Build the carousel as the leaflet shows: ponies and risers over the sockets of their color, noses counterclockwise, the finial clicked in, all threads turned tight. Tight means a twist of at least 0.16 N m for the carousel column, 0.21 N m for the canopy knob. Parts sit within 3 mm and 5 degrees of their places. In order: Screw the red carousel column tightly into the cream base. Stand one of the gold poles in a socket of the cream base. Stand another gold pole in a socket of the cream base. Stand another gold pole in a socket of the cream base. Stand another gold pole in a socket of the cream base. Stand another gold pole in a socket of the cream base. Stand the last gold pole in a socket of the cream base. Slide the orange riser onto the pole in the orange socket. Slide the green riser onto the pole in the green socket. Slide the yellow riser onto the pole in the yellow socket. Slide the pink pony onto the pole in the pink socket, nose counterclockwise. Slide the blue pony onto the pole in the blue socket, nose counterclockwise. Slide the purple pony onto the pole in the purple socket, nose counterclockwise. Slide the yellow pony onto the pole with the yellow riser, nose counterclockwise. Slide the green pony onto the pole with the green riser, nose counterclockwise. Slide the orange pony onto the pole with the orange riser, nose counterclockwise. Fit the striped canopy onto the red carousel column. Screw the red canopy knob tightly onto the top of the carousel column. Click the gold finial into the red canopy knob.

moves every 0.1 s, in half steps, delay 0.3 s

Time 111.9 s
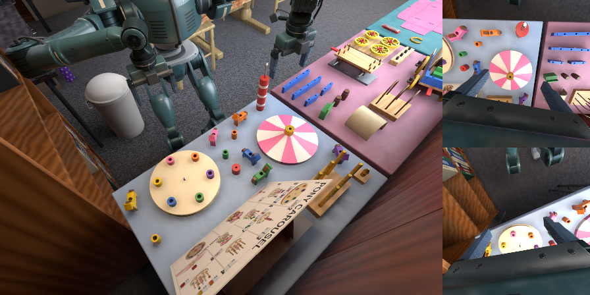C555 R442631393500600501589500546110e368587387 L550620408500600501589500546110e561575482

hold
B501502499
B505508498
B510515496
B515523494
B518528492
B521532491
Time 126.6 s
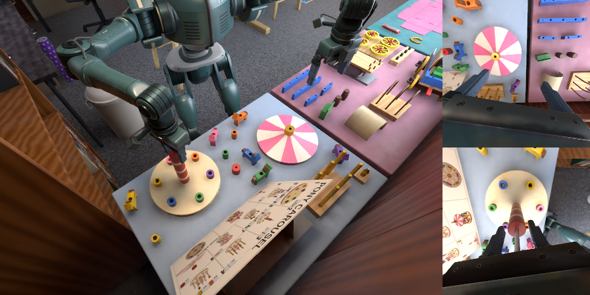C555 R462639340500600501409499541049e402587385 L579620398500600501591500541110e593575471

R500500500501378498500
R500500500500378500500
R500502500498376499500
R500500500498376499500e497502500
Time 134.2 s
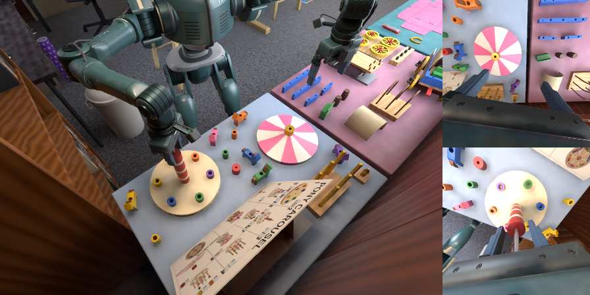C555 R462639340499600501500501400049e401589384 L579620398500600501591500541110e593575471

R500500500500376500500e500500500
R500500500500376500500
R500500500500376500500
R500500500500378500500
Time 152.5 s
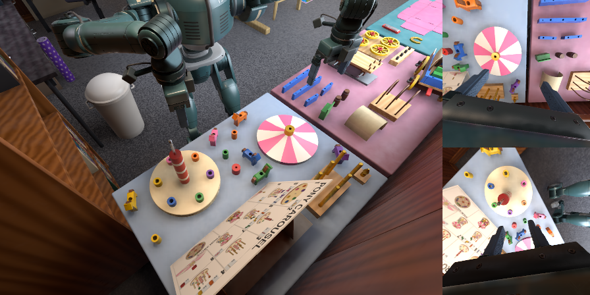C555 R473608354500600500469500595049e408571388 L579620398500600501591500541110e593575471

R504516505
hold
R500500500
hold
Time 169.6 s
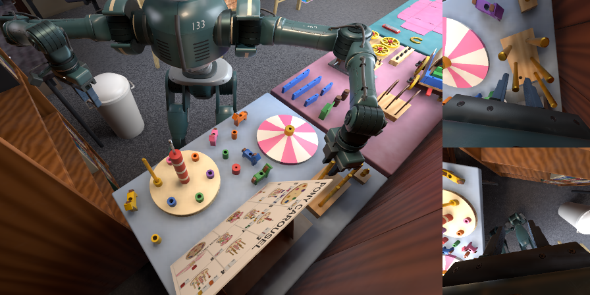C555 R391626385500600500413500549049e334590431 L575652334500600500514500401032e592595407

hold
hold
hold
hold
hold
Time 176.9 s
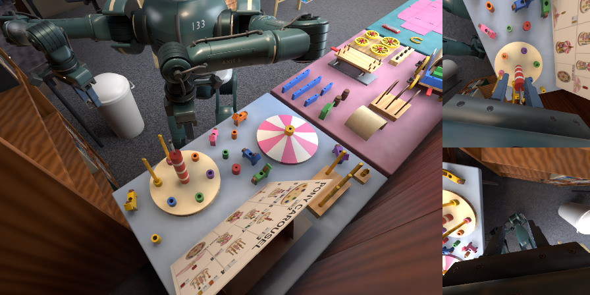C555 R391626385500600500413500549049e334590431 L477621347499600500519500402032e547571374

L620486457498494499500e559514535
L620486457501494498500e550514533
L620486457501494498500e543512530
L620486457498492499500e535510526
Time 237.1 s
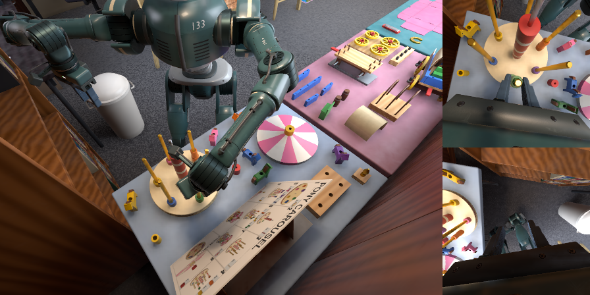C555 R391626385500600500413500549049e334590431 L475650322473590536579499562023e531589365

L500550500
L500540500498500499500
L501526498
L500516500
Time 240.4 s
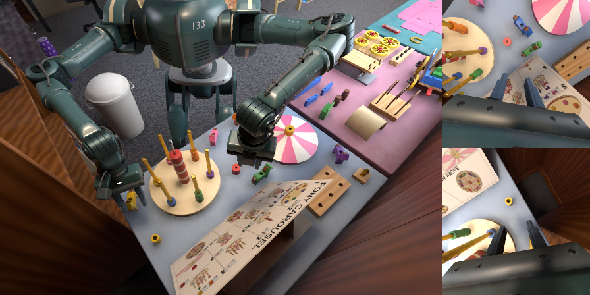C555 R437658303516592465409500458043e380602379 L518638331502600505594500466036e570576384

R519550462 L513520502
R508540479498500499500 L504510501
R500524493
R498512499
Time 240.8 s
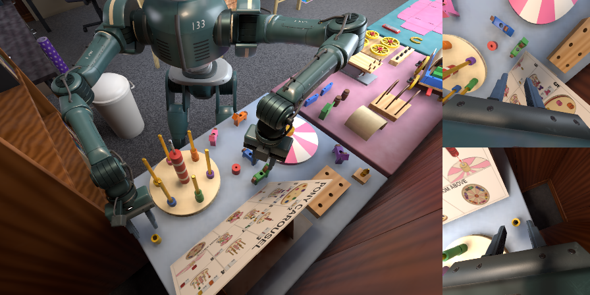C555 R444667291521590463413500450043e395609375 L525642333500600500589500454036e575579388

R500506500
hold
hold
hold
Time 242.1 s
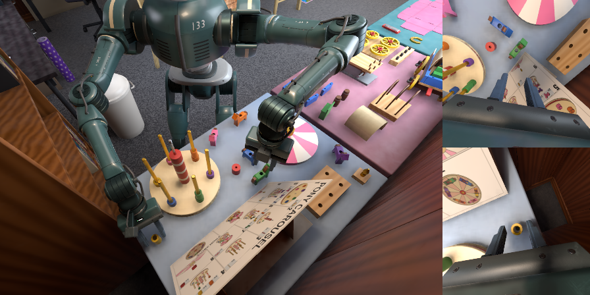C555 R445680291522590463413501450043e397615376 L526643333501600500589500454036e575579388

R500500500500500500460
R500500500500500500460
R500500500500500500463
hold
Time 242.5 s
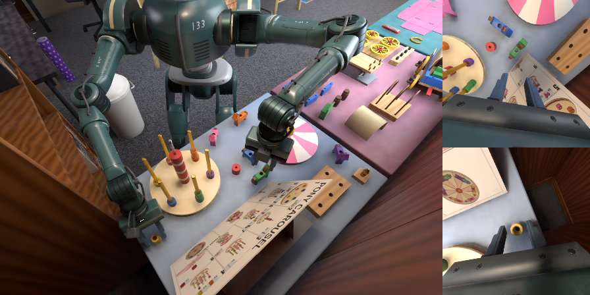C555 R445681291522590463413501450042e398615376 L526643333501600500589500454036e575579388

hold
hold
hold
hold
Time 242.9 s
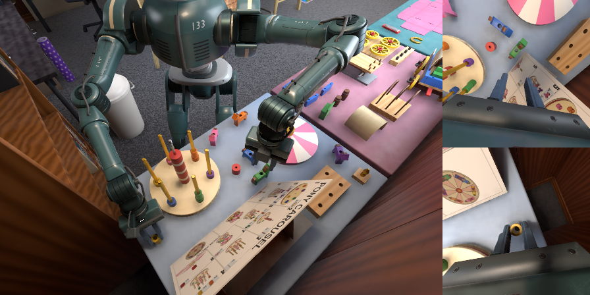C555 R445681291522590463413501450023e398615376 L526643333501600500589500454036e575579388

R500486500
R499470502
R500440507
R501418516
R496400529
R494398545501500498500
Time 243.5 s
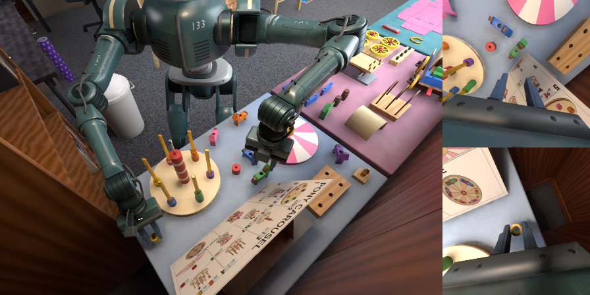C555 R445675291522590463413501450023e395612376 L526643333501600500589500454036e575579388

R490402563
R491406576
R489414587e432446531
R489420594e436448535
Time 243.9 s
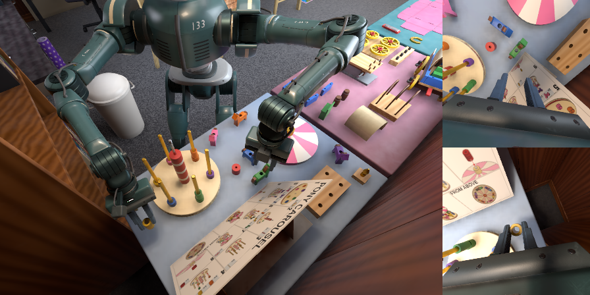C555 R444654300523590462413501450023e382601378 L526643333500600500589500454036e575579388

R487428598
R487432600
R488434599
R488442596
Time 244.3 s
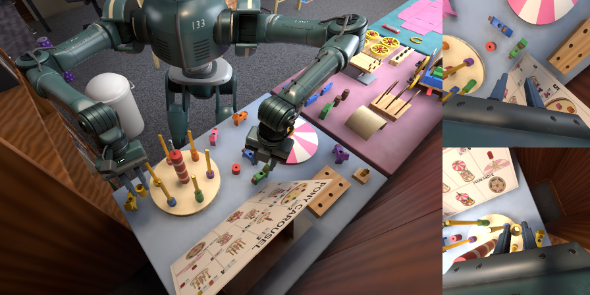C555 R441636318523590462413501450023e369591385 L526643333500600500589500454036e575579388

R490468580
R491496561
R496516535503500500500
R499522514
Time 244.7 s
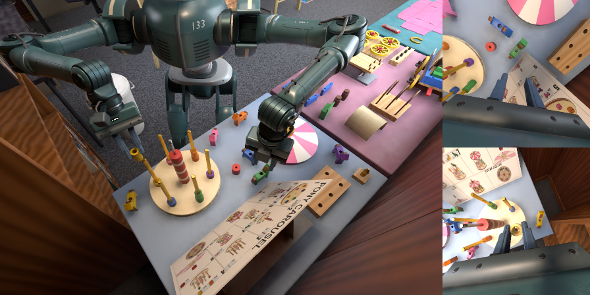C555 R438625337522590462413501450023e359585393 L526643333500600500589500454036e575579388

R502518501
R501510498
hold
hold
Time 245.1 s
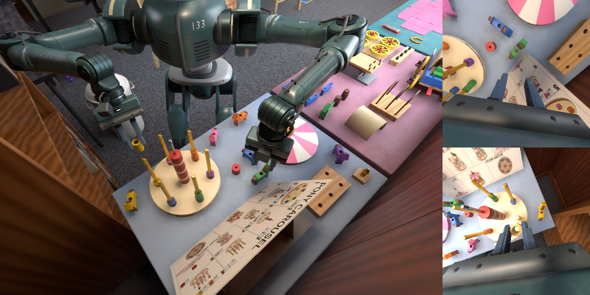C555 R438628342523590463413501450023e357587394 L526643333500600500589500454036e575579388

hold
R503502492
R508504483
R510506477
R508506476
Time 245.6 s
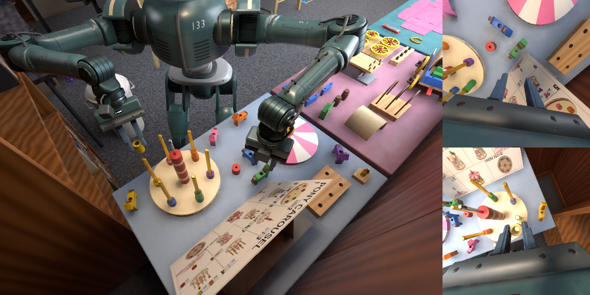C555 R438629341523590463413501450023e357587394 L526643333501600500589500454036e575579388

R507508480498500499500
R505510486
R503510492
R501510496
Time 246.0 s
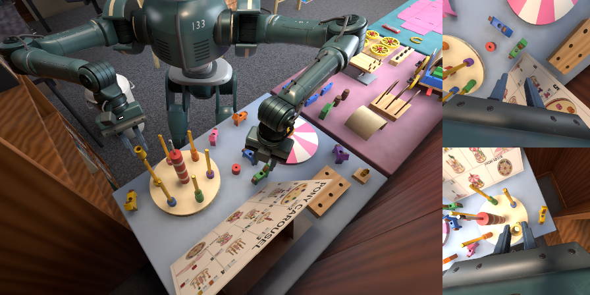C555 R440630337523590463413501450023e360588392 L526643333501600500589500454036e575579388

R500510500e499498502
R500512500
R500516500
R500520500
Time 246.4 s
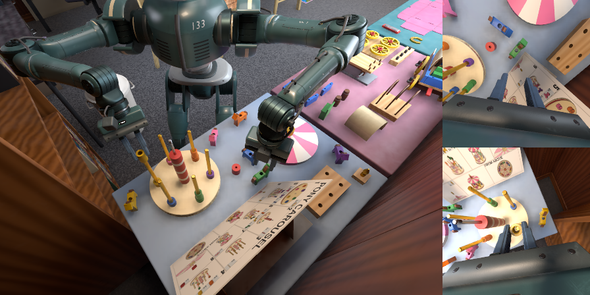C555 R440632336523590463413501450023e360588391 L526643333501600500589500454036e575579388

R499514502
hold
R500502500
hold
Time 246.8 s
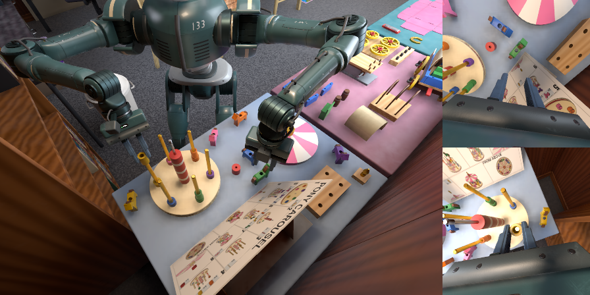C555 R440635336523590463413502450023e360589391 L526643333501600500589500454036e575579388

hold
hold
R500518500
R500540500
R498558499
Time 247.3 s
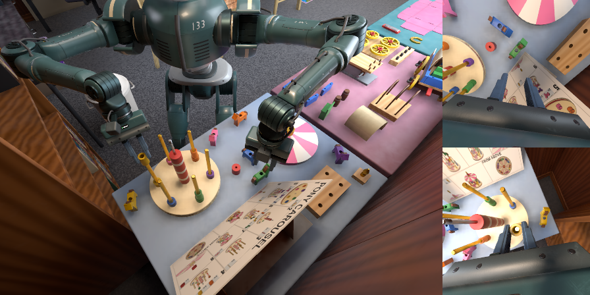C555 R440636336523590463413501450023e360590391 L526643333501600500589500454036e575579388

R498566499
R500576500
R500580500
R500576500e504528495
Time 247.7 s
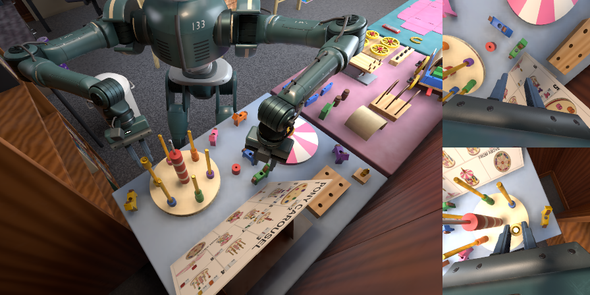C555 R440645336523590463413502450023e360595391 L526643333501600500589500454036e575579388

R500566500499500502500
R500552500
R500540500
R500526500
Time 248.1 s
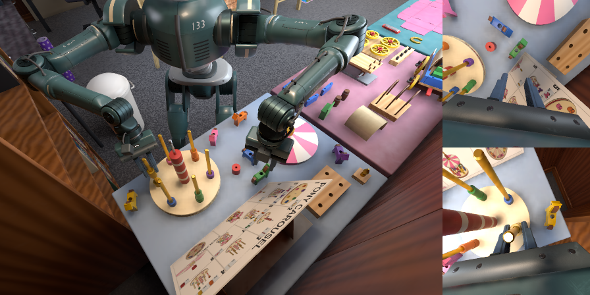C555 R440661336523590463413502450023e360601390 L526643333501600500589500454036e575579388

R500516500
R499510502
hold
hold
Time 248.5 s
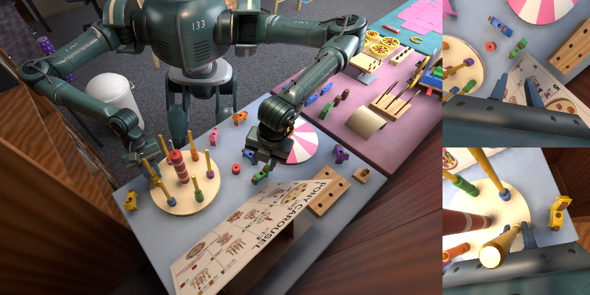C555 R440668336523590462413501450023e361604390 L526643333501600500589500454036e575579388

R500510500502500501513
hold
hold
R500498500
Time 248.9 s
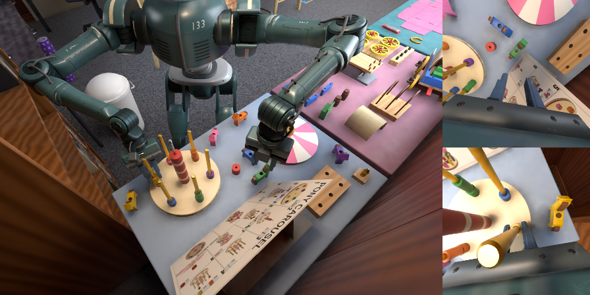C555 R440668336523590462413501450025e361604390 L526643333500600500589500454036e575579388

R499490502
R500478500
R500456500
R500428500
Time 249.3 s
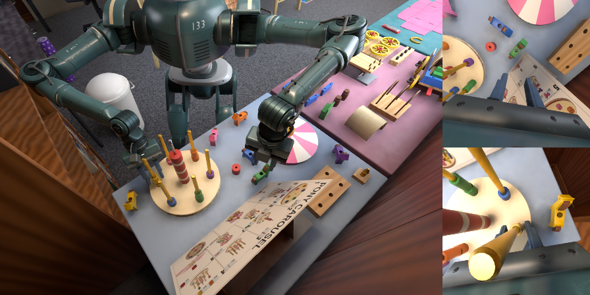C555 R440668336522590462413501450036e361605390 L526643333501600500589500454036e575579388

R500402500
R502386501501500498500e495440506
R500386503501498498500e501440506
R500394503
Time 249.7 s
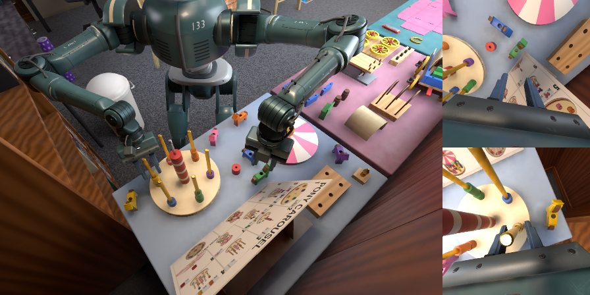C555 R440654336522590462413501450036e360598390 L526643333501600500589500454036e575579388

R504416515502488501506
R508438533503474502500
R512462554505456504500
R517482570505438506500
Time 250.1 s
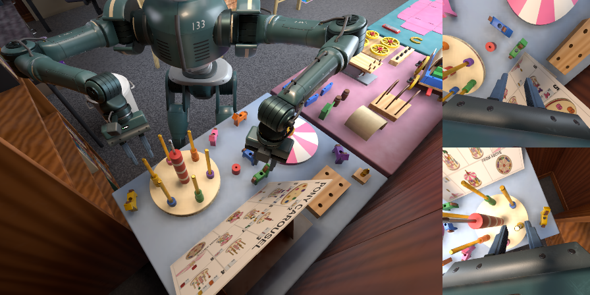C555 R440635336524590463414501449036e360590391 L526643333501600500589500454036e575579388

R523500580505426506500
R527512580505420506500
R531520578504420508500
R536524572503420510500
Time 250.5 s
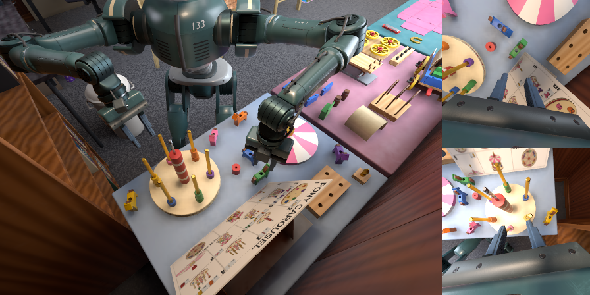C555 R443628351533592478443501418042e357588394 L526643333500600500589500454036e575579388

R539524567502418511500
R541524558502418511500e544506465
R545524554500420510500e553502462
R550524547497420510500
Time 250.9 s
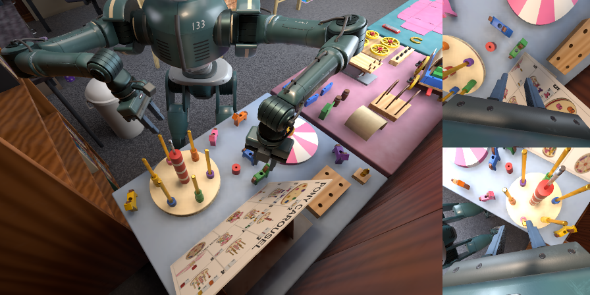C555 R450632366533594500498500400042e361591390 L526643333501600500589500454036e575579388

R553524540496420509500
R556524535494420508500
R561526529492420507500
R566532522492420507500
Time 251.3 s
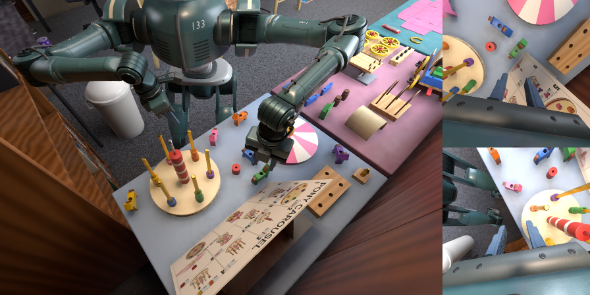C555 R459636376524596513548500412042e370591384 L526643333501600500589500454036e575579388

R566536515492426504500
R561540509493434502500
R552542504493450502500 L500500500
R543542500494468501500
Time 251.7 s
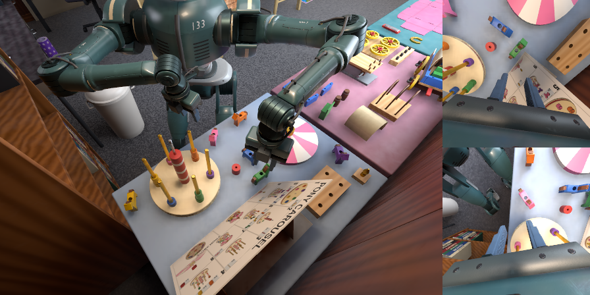C555 R474643382509598518591500458042e394595375 L526643333501600500589500454036e575579388

R536550499497484500500
R530566497
R521566498e523528500
R510550500e507518500
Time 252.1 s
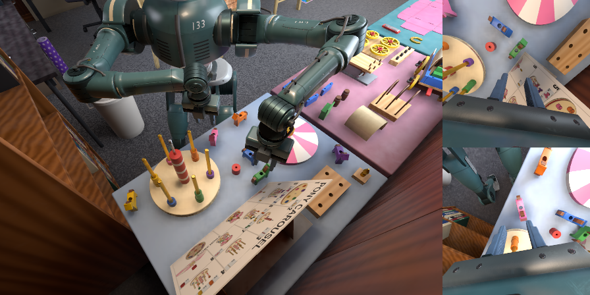C555 R484652382503599516599500484042e406599374 L526643333501600500589500454036e575579388

R503528500
R501512498
R500506500
hold
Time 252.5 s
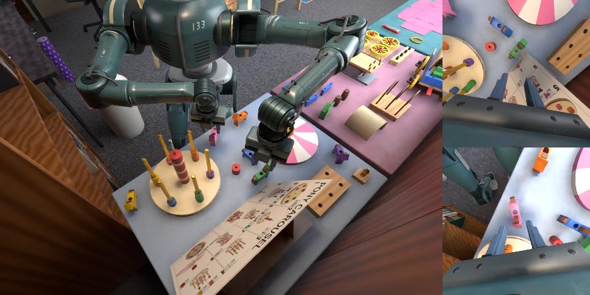C555 R487663382503599516599500484042e409603374 L526643333500600500589500454036e575579388

hold
hold
R500510503
R499524504
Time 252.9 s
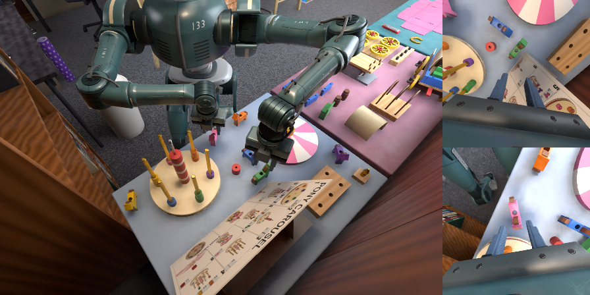C555 R487664382503599516599499484042e409604374 L526643333501600500589500454036e575579388

R499544504
R500554503501500498500
R500548503
R500534500
R500518500
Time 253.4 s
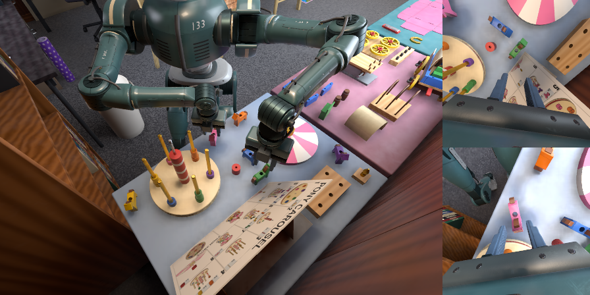C555 R486670383503599516599499484042e409608374 L526643333501600500589500454036e575579388

R500506500
hold
R500498500500500500460
R500498500500500500460
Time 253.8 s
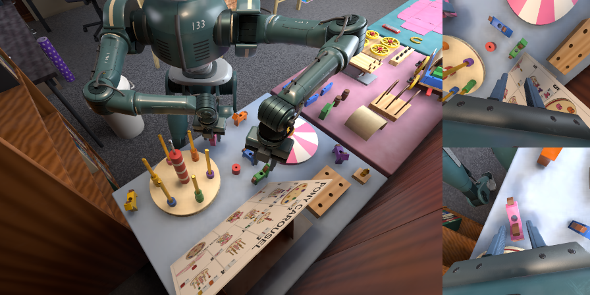C555 R487676383504599517599499484042e409611374 L526643333501600500589500454036e575579388

R500500500500500500463
hold
hold
hold
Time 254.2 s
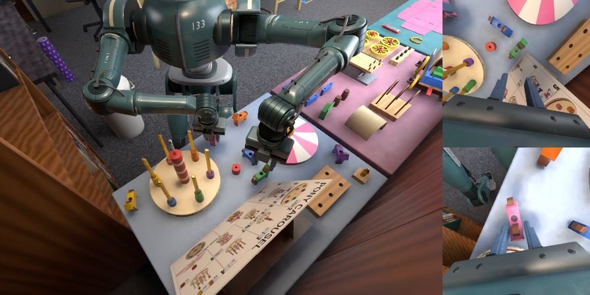C555 R487676384504599517599499484024e409610374 L526643333501600500589500454036e575579388

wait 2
R500486500
R498468499
R494440495500504500500
R483418492500508500500
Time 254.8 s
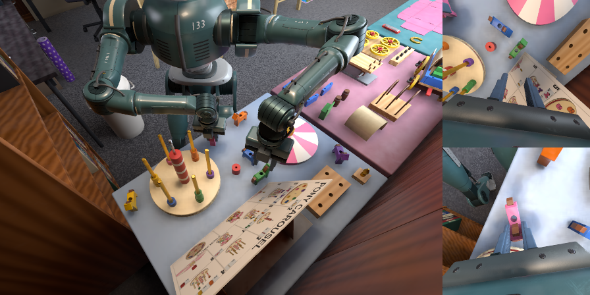C555 R487675384504599517599499484022e409610374 L526643333501600500589500454036e575579388

R468404486500516500500
R451400478500524500500
R436402472500530500500
R427406467502534501500
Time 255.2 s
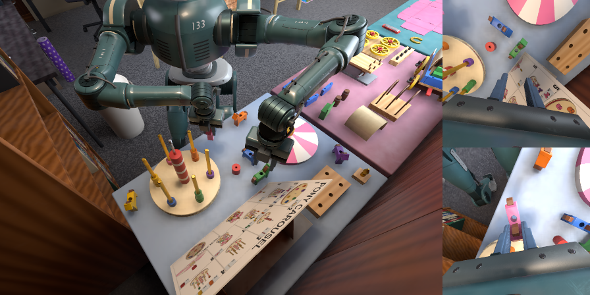C555 R483660382505599516597499478022e404602374 L526643333500600500589500454036e575579388

R420410463502538501500
R416416462502542501500
R414420461500542500500
R414424461501542498500
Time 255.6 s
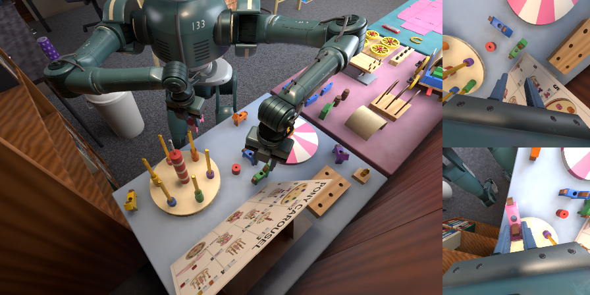C555 R468640374508599515589499455022e389592376 L526643333500600500589500454036e575579388

R419430461500540500500
R425444463502534501500
R439470471502524501500
R454494478500514500500
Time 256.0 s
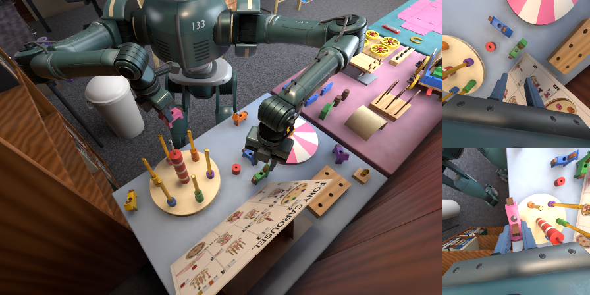C555 R450624366513598512571499430022e373585383 L526643333500600500589500454036e575579388

R474514488
R489524494
R498520499
hold
